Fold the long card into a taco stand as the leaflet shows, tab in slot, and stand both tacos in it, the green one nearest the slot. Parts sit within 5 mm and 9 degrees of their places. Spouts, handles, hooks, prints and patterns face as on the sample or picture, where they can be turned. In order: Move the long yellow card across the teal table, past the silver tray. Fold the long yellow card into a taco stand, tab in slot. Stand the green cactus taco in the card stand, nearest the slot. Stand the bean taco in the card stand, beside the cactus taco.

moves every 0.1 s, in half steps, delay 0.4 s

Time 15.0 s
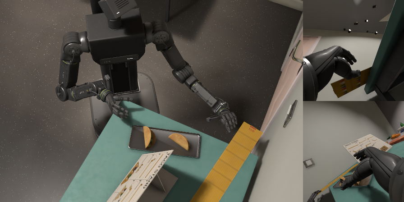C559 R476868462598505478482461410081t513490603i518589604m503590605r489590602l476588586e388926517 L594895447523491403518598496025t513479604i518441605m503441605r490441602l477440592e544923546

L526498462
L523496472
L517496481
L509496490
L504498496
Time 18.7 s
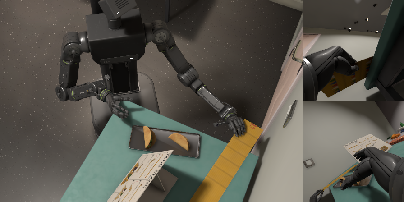C559 R476868462598505478482461410081t513490603i518589604m503590605r489590602l476588586e388926517 L603895441523491403518598495000t514466603i518457606m503459604r489462602l477460592e551917537

L512498543
L510498533
L508496526
L505498518
hold
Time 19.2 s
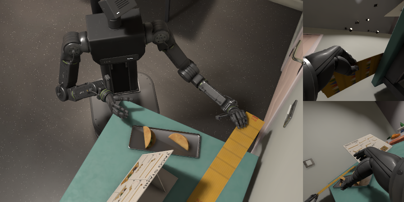C559 R476868462598505478482461410081t513490603i518589604m503590605r489590602l476588586e388926517 L606895451523491403518598495000t513467604i518457606m504459604r489462602l477460592e552918546

hold
hold
hold
Lt500490496i499507497m500502499r500501499
Lt501500500i500501500m500501500r500501500
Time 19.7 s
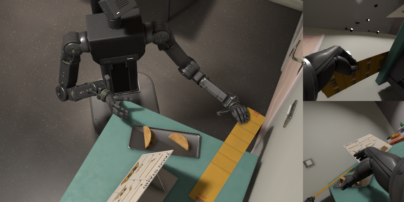C559 R476868462598505478482461410081t513490603i518589604m503590605r489590602l476588586e388926517 L608895456523491403518598495000t513467604i518457606m504459604r489462602l477460592e553918549

Lt500501500i500499500m500499500r500499500l500499500
Lt500501500i500499500m500498500r500498500l500498500
Lt500501500i500495501m500497500r500497500l500497500
Lt500502500i500494501m500497500r500497500l500497500
Lt499508500i500487500m500490501r500486501l500490500
Lt499512500i500485499m500489500r500484501l500482500
Lt499508500i500488499m500489500r500488500l500485500
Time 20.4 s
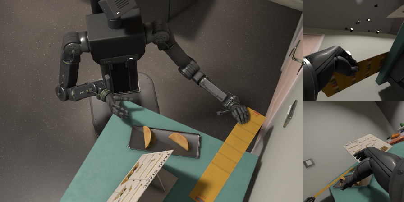C559 R476868462598505478482461410081t513490603i518589604m503590605r489590602l476588586e388926517 L608895456523491403518598495000t514470604i518457606m504457604r489460602l477459592e553918549

Li500494499m500493500r500493499
Li500499500r500496499l500497500
hold
hold
hold
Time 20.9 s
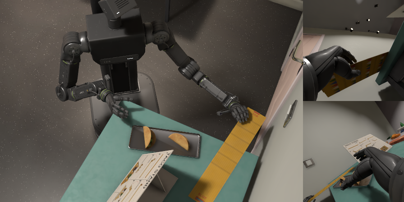C559 R476868462598505478482461410081t513490603i518589604m503590605r489590602l476588586e388926517 L608895456523491403518598495025t512480604i518441606m504444605r489444603l477441592e553919549

L494496503
L489496509
L481498515
L473498521
L463498517
L452498508
L449498491
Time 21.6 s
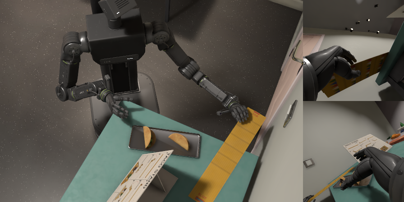C559 R476868462598505478482461410081t513490603i518589604m503590605r489590602l476588586e388926517 L608895456523491403518598495026t512480604i518441606m504442605r489441602l477440592e552919550

L451496474
L453498460
L456498453
L456498450
L458498451
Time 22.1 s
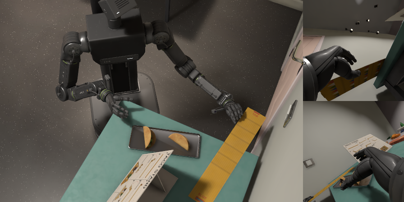C559 R476867462598505478482461410081t513490603i518589604m503590605r489590602l476588586e388926517 L600895459523491403518598495026t512480604i518441606m504442605r489441602l477440592e547922555

L459498455
L464498459e478504467
L470498468e480502471
L477498474
L485496484
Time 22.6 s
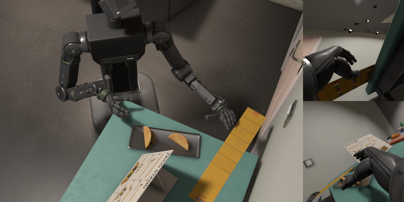C559 R476868462598505478482461410081t513490603i518589604m503590605r489590602l476588586e388926517 L591895449523491403518598495026t512480604i518441606m504442605r489441602l477440592e543924549

L491498492
hold
hold
hold
L504498496
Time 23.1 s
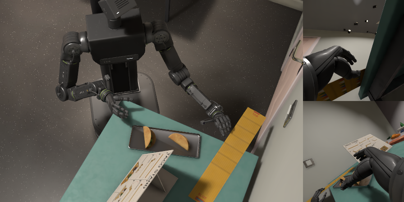C559 R476868462598505478482461410081t513490603i518589604m503590605r489590602l476588586e388926517 L586895442523491403518598495026t512480604i518441606m504442605r489441602l477440592e539924544

L511498488500498500500
L519498476
L525498469
L528498469
L527498473
L520498481
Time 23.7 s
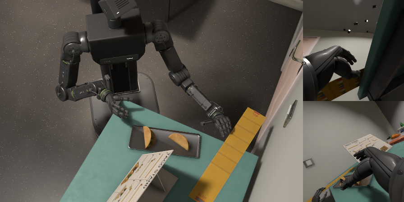C559 R476868462598505478482461410081t513490603i518589604m503590605r489590602l476588586e388926517 L587895441524491403518598495026t512480604i518441606m504442605r489441602l477440592e540924542

L515496486
L508498491
hold
L500498500
hold
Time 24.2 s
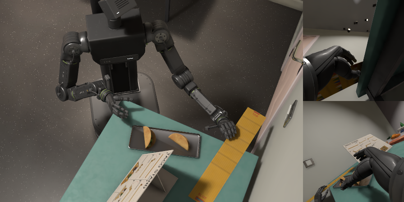C559 R476868462598505478482461410081t513490603i518589604m503590605r489590602l476588586e388926517 L592895435524491403518598495026t512480604i518441606m504442605r489441602l477440592e544920535

hold
Lt500494500i500506500m500504501r500505500l500505500
hold
Lt500494500i500507500m500505500r500505500l500505500
Lt500495500i500507500m500506500r500505500l500506500
Lt500496500i500507500m500506500r500505500l500506500
Lt500496500i500507500m500506500r500505500l500506500
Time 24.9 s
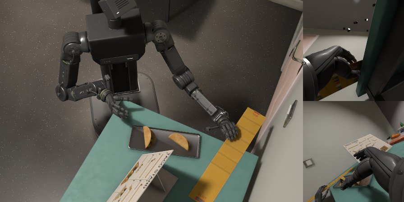C559 R476868462598505478482461410081t513490603i518589604m503590605r489590602l476588586e388926517 L593895434524491403518598495024t512479604i518443606m504443605r489442602l477441592e544919534

Lt500496500i500507499m500506499r500505500l500506500
Lt500495500i500505499m500506499r500505500l500506500
Lt500495500i500502499m500505500r500505500
Lt501494498i500505498m500500499r500508500l501506499
Lt502484493i499511495m500502498
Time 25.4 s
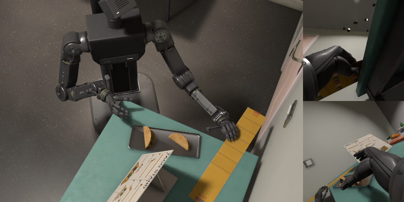C559 R476868462598505478482461410081t513490603i518589604m503590605r489590602l476588586e388926517 L593895434524491403518598495006t513471605i518453606m504451606r489450602l477450592e544919534

Lt503476487i498517492m500504496
Lt503474486i498518491m500505497r502505498
Li498519492m500505498r502506497
Lt502476487i498519491
hold
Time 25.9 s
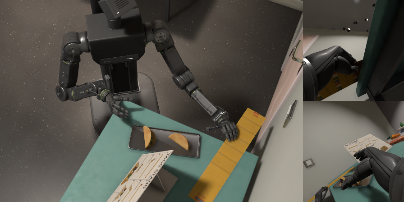C559 R476868462598505478482461410081t513490603i518589604m503590605r489590602l476588586e388926517 L593895434524491403518598495000t513467604i518456606m504457604r489460603l477459592e544919534

Lr501504498
hold
hold
L500490506
L502480510
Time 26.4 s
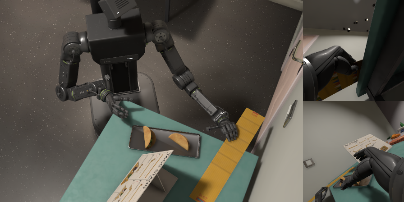C559 R476868462598505478482461410081t513490603i518589604m503590605r489590602l476588586e388926517 L593895434524491403518598495000t513466604i517457606m503458604r489461602l477460591e544919534

L502466518
L500458527
L495450544
L489448560
L483442576
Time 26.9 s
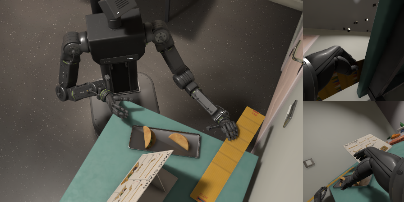C559 R476868462598505478482461410081t513490603i518589604m503590605r489590602l476588586e388926517 L593893435524491403518598495000t513466604i517457606m503458604r490461602l477460591e545919534

L478436588
L477432595
L474432598499500499500
L475432599
L475432596
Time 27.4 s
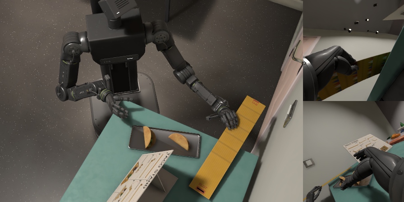C559 R476868462598505479482461410081t513490603i518589604m503590605r489590602l476588586e388926517 L592883445524492403517598496000t513466604i517457606m503458604r490461602l477460591e546922544

L479438586
L481446575
L485458559
L488468543t501476488
L493480526
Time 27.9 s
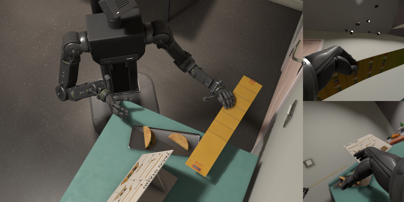C559 R476868462598505479482461410081t513490603i518589604m503590605r489590602l476588586e388926517 L587870465525492403518598496000t513466604i517457606m503458604r490461602l477460591e547922564

hold
L497496506
hold
hold
hold
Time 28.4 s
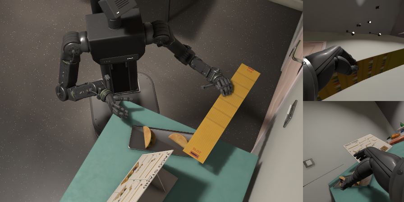C559 R476868462598505478482461410081t513490603i518589604m503590605r489590602l476588586e388926517 L585862475524491403518598496000t513466604i517457606m503458604r490461602l477460591e548920575

B500498502
B500493505
B500488508
B500483511
B500478515
B501473519
B501468523
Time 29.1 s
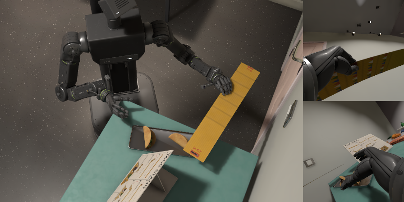C559 R476868462598505479483461410081t513490603i518589604m503590605r489590602l476588586e387926517 L584863476525491404518598495000t513466604i517457606m503458604r490461602l477460591e547920575

B501463526
B501459528
B501455531
B501451534
B502447537
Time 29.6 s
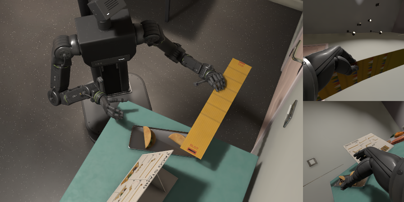C559 R470868460599505486489461409081t513490603i518589604m503590605r489590602l476588586e379926510 L577863482531491405518598497000t513466604i517457606m503458604r490461602l477460591e534920578

B502444540
B502440542
B503437544
Lt500476488 B503434546
B503431548
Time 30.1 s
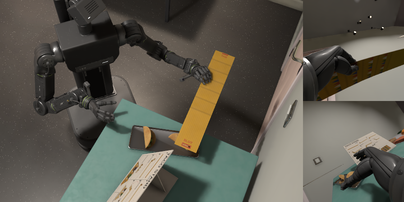C559 R458867457600505498500461408081t513490603i518589604m503590605r489590602l476588586e362926496 L561862491543491410518598499000t513466604i517457606m503458604r490461602l477460591e509920581

B503429550
B504427551
B504426552
B504424553
B503423554
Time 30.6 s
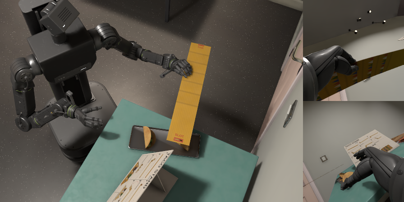C559 R443868450599505515515461409081t513490603i518589604m503590605r489590602l476588586e343926473 L540862501557491418518598502000t513466604i517457606m503458604r490461602l477460591e473920581

B503422554
B504422554
B504422555
B504422555
B504423554
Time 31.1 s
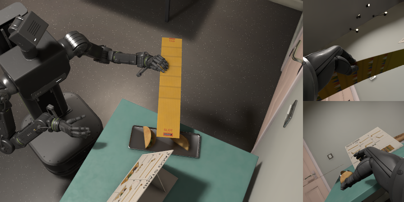C559 R428868439594505533532461414081t513490603i518589604m503590605r489590602l476588586e325926442 L513862507572491431518598506000t513466604i517457606m503458604r490461602l477460591e433920573

B504424553
B504425552
B504427551
B503429550
B503431549
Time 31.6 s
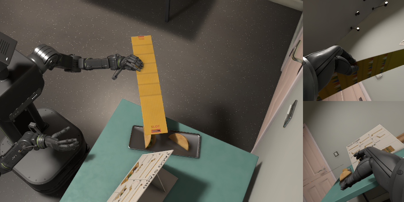C559 R415867424586505551549461422081t513490603i518589604m503590605r489590602l476588586e313926408 L484862508584491446516598509000t513466604i517457606m503458604r490461602l477460591e393920557

B503433547
B503436544
B502440542
B502443540
B502446538
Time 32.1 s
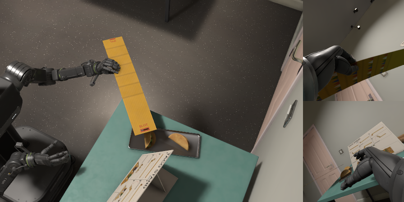C559 R405867409575505566562461432081t513490603i518589604m503590605r489590602l476588586e309926374 L458862504592491463514598512000t513466604i517457606m503458604r490461602l477460591e359920535

B502450535
B501454532
B501459529
B501463526
B501468523
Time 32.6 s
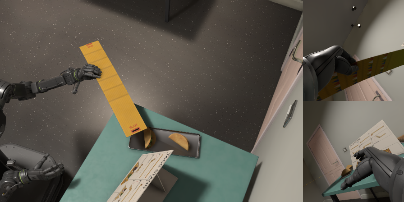C559 R400867395564505576571461442081t513490603i518589604m503590605r489590602l476588586e310926345 L438862497597491477512598514000t513466604i517457606m503458604r490461602l477460591e335920513

B500472519
B500477516
L497498501 B500482513
Lt499477488m501505497r500503498 B500487509
B500492505
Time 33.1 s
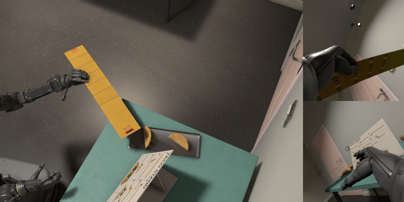C559 R398868386557505582577461449081t513490603i518589604m503590605r489590602l476588586e313926327 L426862491599491486511598515000t513466604i517457606m503458604r490461602l477460591e321920496

hold
Li498519491m500504498r501502499
hold
hold
hold
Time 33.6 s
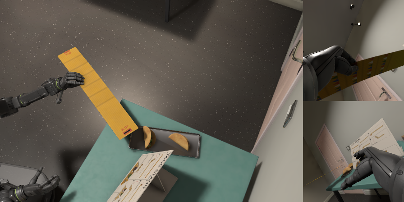C559 R397868382554505584578461452081t513490603i518589604m503590605r489590602l476588586e314926319 L421862489599491490511598515000t512466604i517457606m504458604r489461602l477460591e315920489

L505504493500504500500t500476488i498517492
L513512490500510500500
L524522484502520501500
L532528479502526501500
L543538474504534501500
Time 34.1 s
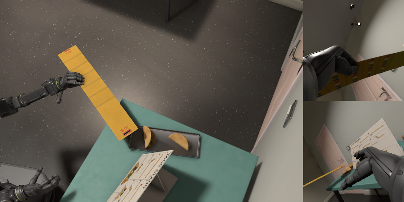C559 R397868383554505584578461452081t513490603i518589604m503590605r489590602l476588586e315926319 L421862489599491490511598515000t512467604i518458605m503458604r489460603l477460591e315920489

L552546467504540501500
L557552465504546501500
L561554462504546501500
L561554462504546501500
L559554461504546501500
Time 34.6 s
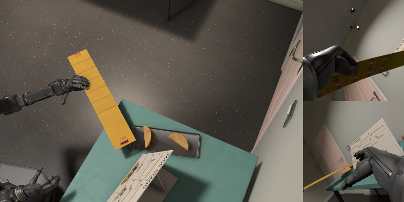C559 R397868383554505584578461452081t513490603i518589604m503590605r489590602l476588586e315926319 L428868485596492473513598514000t512467604i517458605m503458604r489460602l477460591e320919491

L551552464504540501500
L542554470504534501500
L528552474504522501500
L515550480
L507546483502506501500
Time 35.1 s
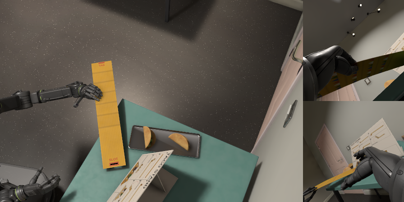C559 R397868383554505584578461452081t513490603i518589604m503590605r489590602l476588586e314926319 L440880476582493443517598511000t512467604i517458605m503458604r489460602l477460591e336913495

L501538487
L499530491
L499522493
L498512495
hold
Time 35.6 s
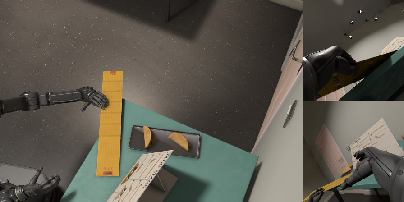C559 R397867383554505584578461452081t513490603i518589604m503590605r489590602l476588586e314926319 L445891471574494433518598511000t512467604i517458605m503458604r489460602l477460591e347911492

Lt502476488i499518491r501504498
hold
hold
hold
Rm500498500
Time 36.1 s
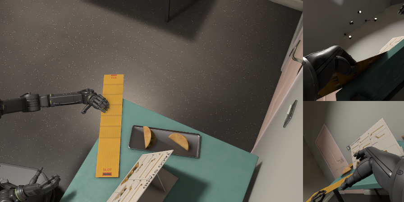C559 R397868383554505584578461452081t513490603i518589604m503590605r489590602l476588586e314926319 L445895470574494433518598511000t512467604i517458605m503458604r489460602l477460591e348912490

Ri498500500m500483498r500489501l500497502
Ri496500500m500460486r500467495l501480506
Ri496500500m501453466r501449473l505453495
Rm502468462r502458459l506450470
Rm501488473r502480461l504470461
Rm501498489r501496482l501493471
hold
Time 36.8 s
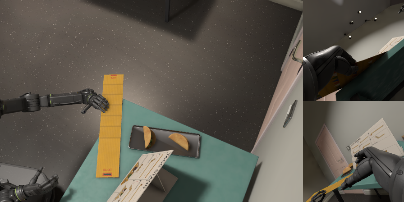C559 R397868383554505584578461452071t513490603i515589604m503558597r490565600l477574591e314926319 L445895470574494433518598511000t512467604i517458605m503458604r489461602l477460591e348912490

Rt500501500i499498500m500500499r500500497l500501496
R513500499494498504500t500506501i499493501
R532504500483494510500t500509501i500489501
R566508501468490521500t500508501i500498500 L498498499501500503500
R594512501455486531500t500506500
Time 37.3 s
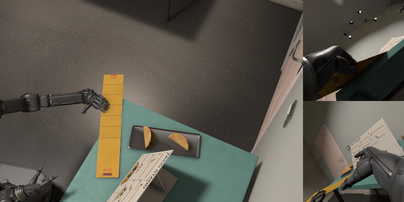C559 R397868383554505584578461452060t513490603i513588604m505537563r492533559l482533551e314926319 L445895470574494433518598511000t512467604i517458605m503458604r489461602l477460591e348912490

R617514500446484537500t500505500i500500499
R626516499440484541500 L498498499499500502500
R627514500439484540500i500497499 L498498499499500504500
R627514500438484542500t500506500i500497500
R627514501438482542500t499500500i500499500 L498498499501500503500
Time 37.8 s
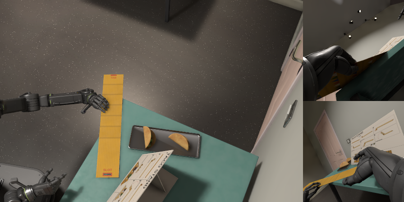C559 R408870384547526585586463464045t513500604i513580606m505537563r492533556l482533550e328918311 L445894470574495433517598511000t512467604i517458605m503458604r489461602l477460591e347912490

R628514504438482542500t500499500 L498496499501500503500
R619512505442484537500t500498500
R604512505450486534500
R580510504459488527500e560398576 L496498499499500502500
R561508505468490520500e542410562
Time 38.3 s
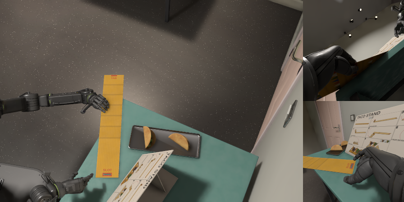C559 R434876384523570568597480488039t513504604i513575605m505537563r492533556l482533550e356892307 L445895470574496433515598511000t512467604i517458605m503458604r489461602l477460591e347912491

R538504502478494511500
R520500499
hold
hold
hold
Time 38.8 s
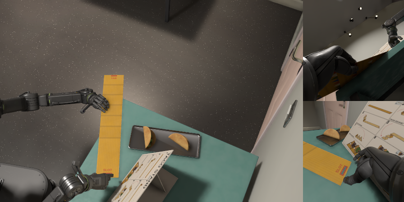C559 R453879384500590544600500501040t513503604i513575605m505537563r492533556l482533550e372869321 L445894470574497433513599510000t512467604i517458605m503458604r489461602l477460591e346912491

hold
hold
hold
R494498498
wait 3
R499508504
